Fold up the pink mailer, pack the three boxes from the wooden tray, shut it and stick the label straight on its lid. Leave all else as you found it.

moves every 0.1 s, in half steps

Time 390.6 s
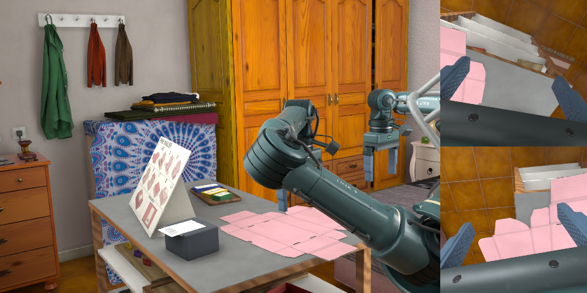C510 R610582559499600501423500437110e684540566 L544584506500600501423501437110e521541434

hold
R500496500 L500496500
R500486500e500486500 L500484500e500484500
R500470500e500468500 L500470500e500468500
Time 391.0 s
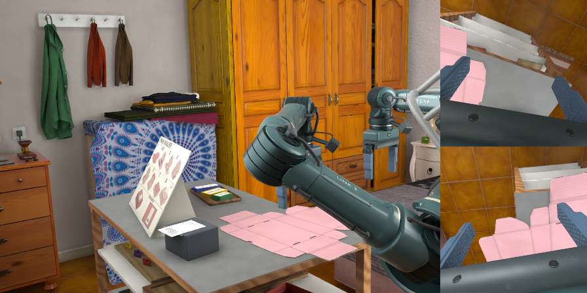C510 R610580559499600501423500437110e684539566 L544581506500600501423501437110e521540434

R500458500e500458500 L500458500e500458500
R500450500e499456498 L500450500e501456502
R500450500e499456498 L500450500e501458502
R500456500e500458500 L500458500e500460500
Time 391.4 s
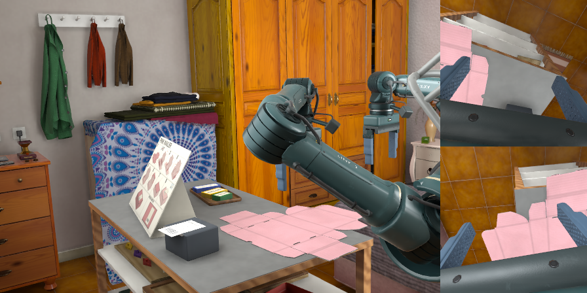C510 R610569559499600501423500437110e684530566 L544571505500600501422501437110e521530434

R500458500e500460500 L500460500e500458500
R500460500e500460500 L500460500e500460500
R500460500e500460500 L500460500e500460500
R500460500e500460500 L500460500e500460500
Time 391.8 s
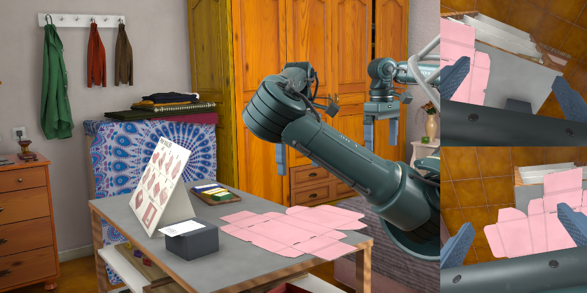C510 R610560559499600501423500437110e684521566 L544562506500600501422501437110e521521434

R500462500e500460500 L500460500e500460500
R500462500e500460500 L500462500e500460500
R500468500e501462502 L500468500e499462498
R500480500e501470502 L500480500e497470500
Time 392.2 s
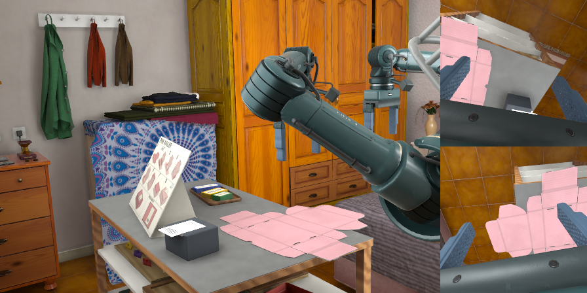C510 R610552559499600501423500437110e684512566 L544554506500600501422501437110e521512434

hold
hold
hold
hold
hold
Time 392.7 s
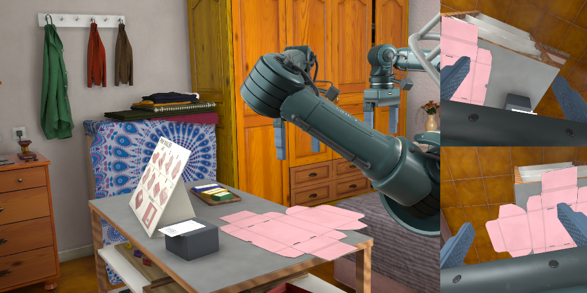C510 R610552559499600501423500437110e684510566 L544554506500600501423501437110e521511434

hold
B500498502
B500494505
B501491508
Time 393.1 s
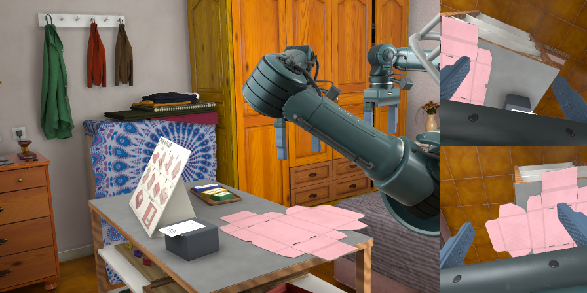C510 R610552559499600501423500436110e684510567 L544554506500600501423501436110e522511434

B501488511
B501485514
B501482516
B501479519
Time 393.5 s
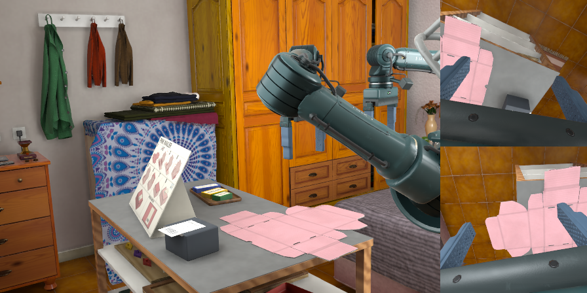C510 R611552563499600501426500433110e684510573 L548554506500600501426501433110e528511433

B502477521
B502474524
B502472526
B502470528
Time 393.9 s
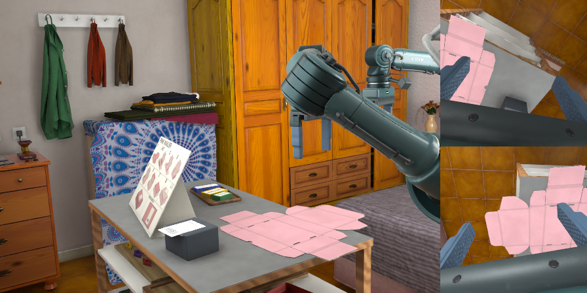C510 R612552569499600501432500427110e684510584 L553554508500600501431501427110e538511433

B503468529
B503466531
B503465532
B503464533
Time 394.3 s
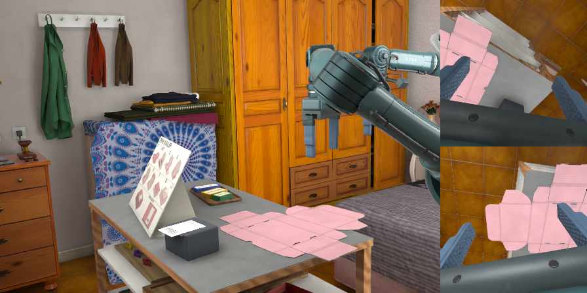C510 R612552577499600501439500421110e682510599 L559554510500600501439501421110e551511435

B503463534
B504462535
B504461535
B503461535
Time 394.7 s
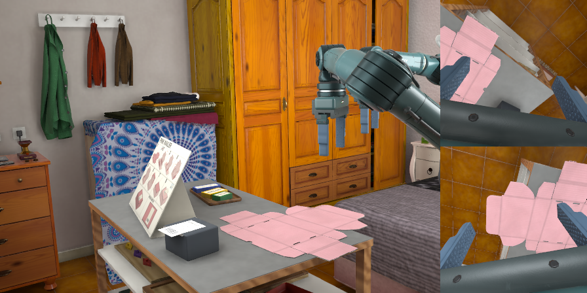C510 R611552586499600500448500415110e679510615 L565554514500600501448501415110e566511438

B503462535
B503462535
B503462534
B503463533
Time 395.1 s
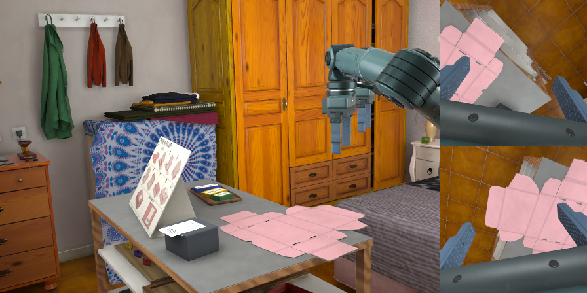C510 R609552595499600500457500410110e674510631 L572554518500600501457501410110e580511442

B503465532
B503467531
B503468530
B503470528
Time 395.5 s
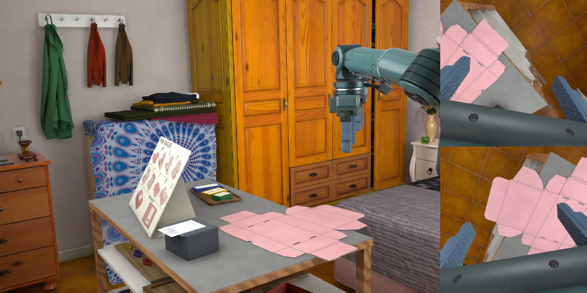C510 R607552602499600500466500406110e667510644 L577554522500600501466501406110e593511448

B502472526
B502474523
B502476521
B501479519
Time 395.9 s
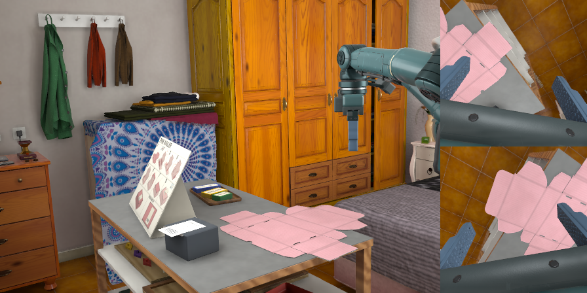C510 R605552607499600500473500404110e662510654 L580554526500600501472501404110e602511453

B501482517
B501485514
B501488511
B501491508
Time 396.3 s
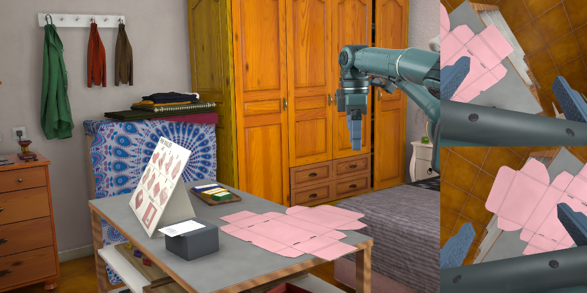C510 R603552610499600500477500403110e658510660 L582554528500600501476501403110e607511456

B500495505
B500498502
B500498502
B501496504
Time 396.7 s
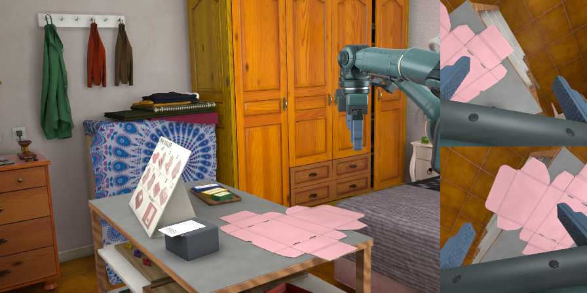C510 R603552611499600500478500403110e657510661 L583554528500600501477501403110e608511457

B502492508
B503489512
B504485515
B504482518
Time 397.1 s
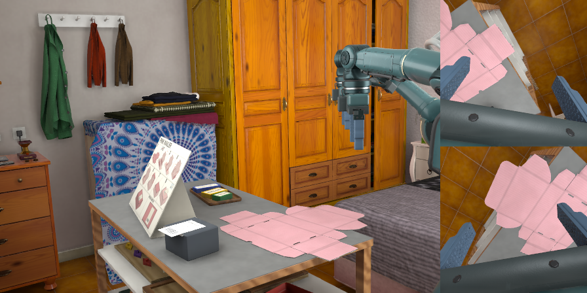C510 R600552613499600500481500402110e653510665 L583554529500600501481501402110e611511459

B505479522
B506476525
B507473528
B507472530
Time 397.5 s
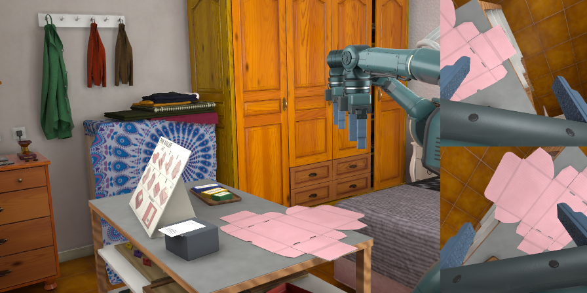C510 R595552617499600500489500401110e644510673 L585554533500600501489501401110e618511465

B508470532
B509467534
B509465536
B509464538
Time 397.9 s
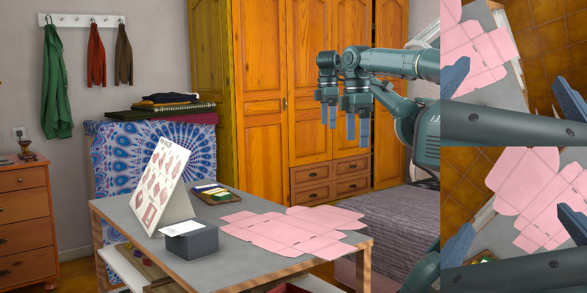C510 R587552622499600500500500400110e630510683 L586554537499600501500501400110e626511473

B510464539
B510463540
B510462540
B510462540
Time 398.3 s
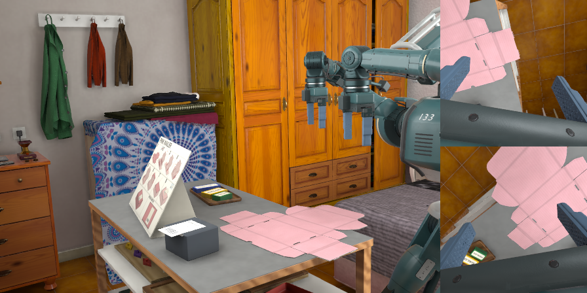C510 R577552627499600500512500401110e613510692 L587554542499600501512501401110e635511483

B510462539
B510463539
B510464539
B509465537
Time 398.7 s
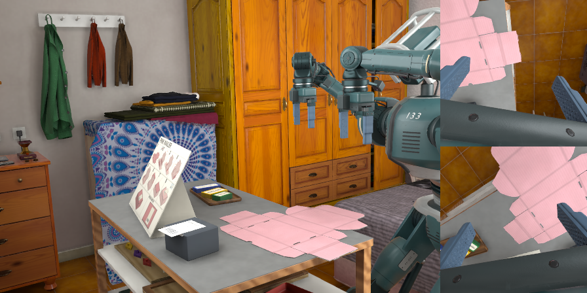C510 R568552630499600500524500403110e595510699 L587554547499600501524501403110e642511494

B509466535
B509468534
B508470532
B507472529
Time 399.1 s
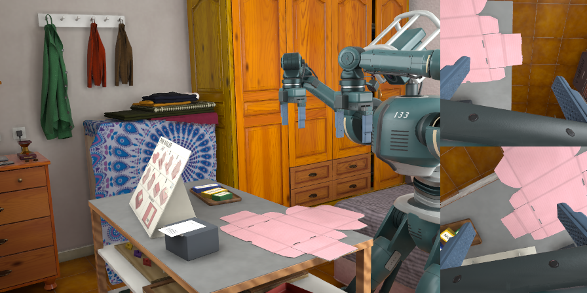C510 R559552632499600500534500406110e578510704 L587554552499600501534501406110e647511505

B506475526
B505478524
B505480521
B504483517
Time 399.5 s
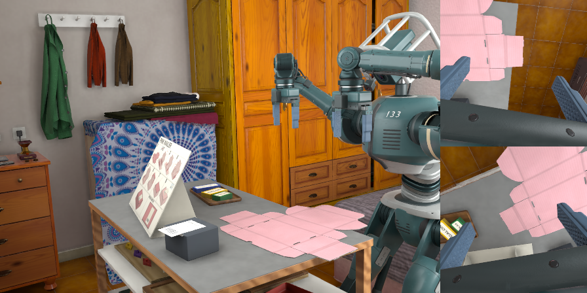C510 R553552633499600500540500409110e567510706 L587554555499600501540501408110e650511513

B503487514
B503490511
B502493507
hold
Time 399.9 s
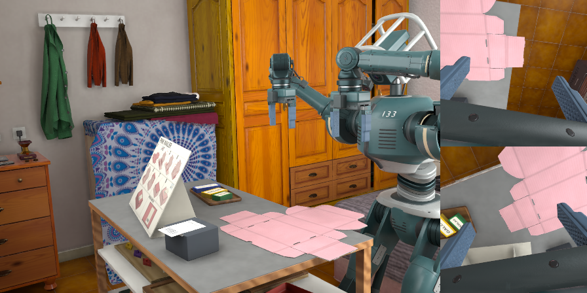C510 R550552633499600500543500410110e561510707 L586554556499600501543501410110e651511516

B500499501
hold
B500498502
B501497503
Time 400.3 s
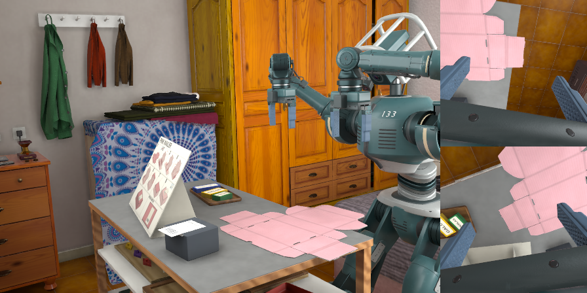C510 R550552633499600500543500410110e561510707 L586554556499600501543501410110e651511517

B501496504
B501495505
B501495506
B502494506
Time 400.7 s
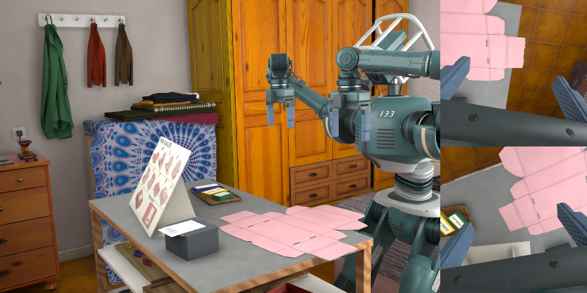C510 R549552633499600500545500411110e558510707 L586554557499600500545501411110e651511518

B502493507
B502492508
B502492509
B502492509
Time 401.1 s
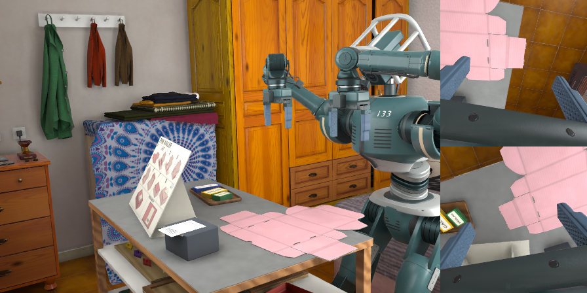C510 R547552633499600500547500412110e554510707 L586554558499600500547501412110e652511521

B502491509
B502490510
B502490510
B502490510
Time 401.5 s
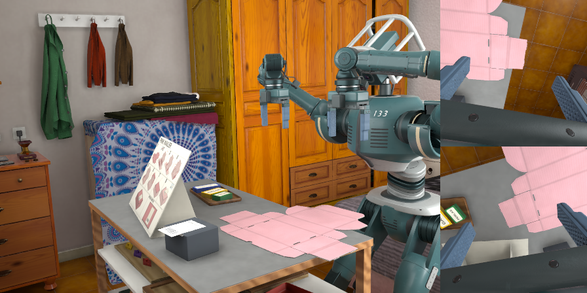C510 R544552634499600500550500413110e550510707 L586554559499600500550501413110e653511524

B502490511
B503490511
B503490511
B502490511
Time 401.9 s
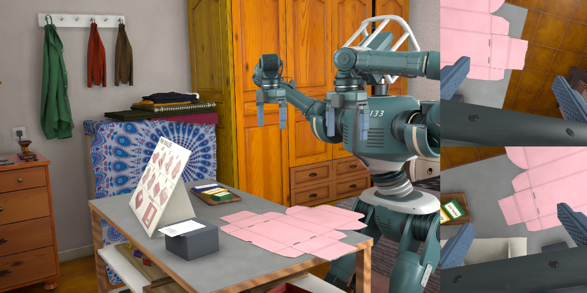C510 R541552633499600500553500415110e544510707 L585554560499600500552501415110e653511528

B502490511
B502490510
B503490510
B502491509
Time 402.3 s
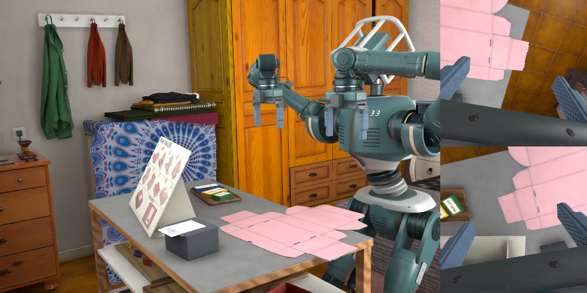C510 R538552633499600500555500417110e539510707 L585554562499600500555501417110e654511531

B502491509
B502492509
B502492508
B502493507
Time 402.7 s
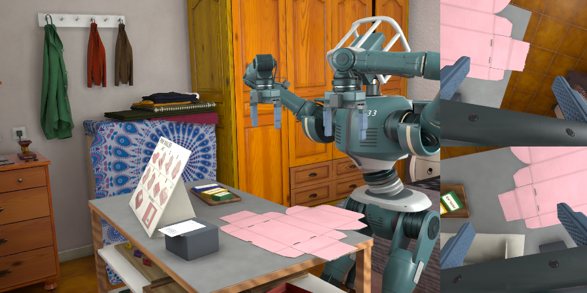C510 R536552633499600500557500418110e535510707 L584554563499600500557501418110e654511534

B501494506
B501495506
B501495505
B501496504
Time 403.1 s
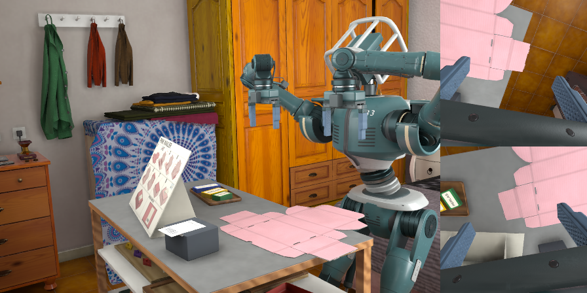C510 R535552633499600500559500419110e532510707 L584554563499600500559501419110e655511536

B501497503
B501498503
hold
hold
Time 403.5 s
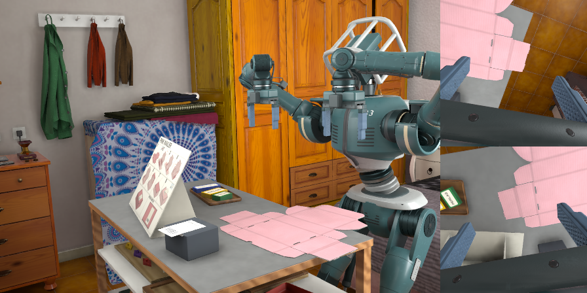C510 R534552633499600499559500419110e531510707 L584554563499600500559501419110e655511537

hold
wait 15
R494514489500510500474
R488532476500524497500 L498502501500498500500
R480554457499544496500 L494516505504490499500
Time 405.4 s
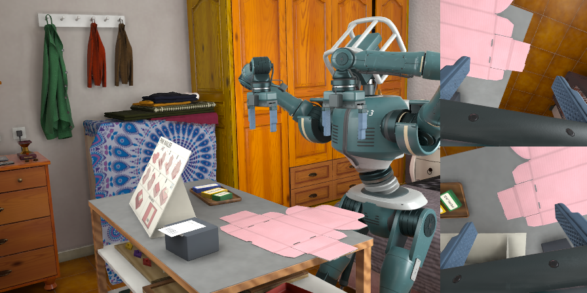C510 R533556630500600500552500415100e530511705 L584554564499600500560501420110e655511537

R472570440499560496500 L486534511507480499500
R468580433499570496500e490506441 L476558518513462497500
R468582433499572496500e490510438 L466578525519446498500
R468582433499574496500e489518436 L463588531522438498500
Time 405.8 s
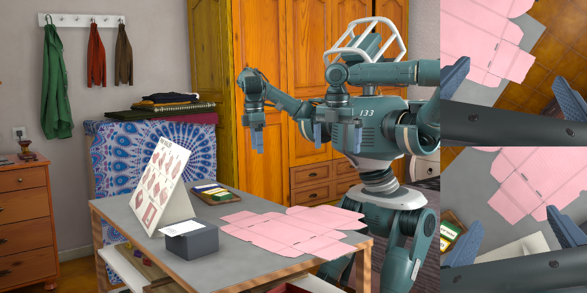C510 R526572616503600498505498400084e527513692 L579566567499600510579507439110e650514536

R468582433498574494500e491522435 L461592532523434497500
R468582433498574494500 L461592532523434497500
R467582431499574496500 L463590531523434497500e474526490
R468586430499570496500 L463588531523432497500e475526492
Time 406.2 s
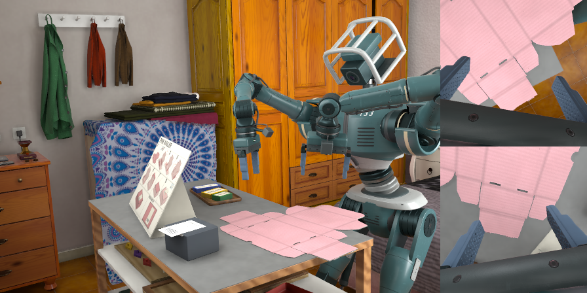C510 R519590601506600495450499413084e525519677 L571586574494596526599510487110e644520533

R471588430500564497500 L462590529524432498500e474528493
R478588433503548500500e502562421 L460592530524434498500
R488588432506532501500e505578421 L460594530522434498500
R497586437508516501500e518578415 L462598529519438498500e456536500
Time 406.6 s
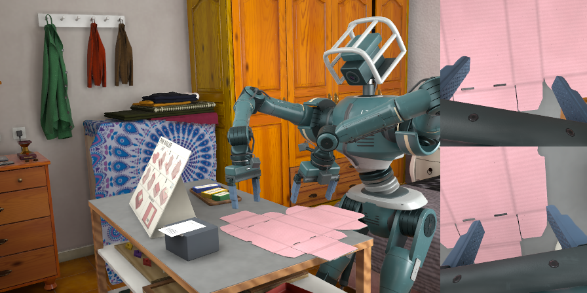C510 R515610587506600496422502438084e526533659 L562607581480591536592505538110e636526533

R503582443511506501500 L466600525517448499500e456550497
R506570454510500502500 L481590515510468500500e465554495
R504558468507498502500 L494572505e481552492
R501542486 L497550500501498502500
